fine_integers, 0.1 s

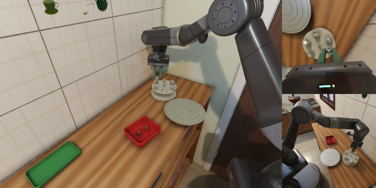R 518 -463 117, 3 0 -100, 100 4 3, 21. Base. Camera 426 297 520, 20 -80 -57, -97 -22 -3
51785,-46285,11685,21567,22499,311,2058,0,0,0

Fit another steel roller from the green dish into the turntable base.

49326,-50503,11283,21290,22992,106,47,-8,-15,0
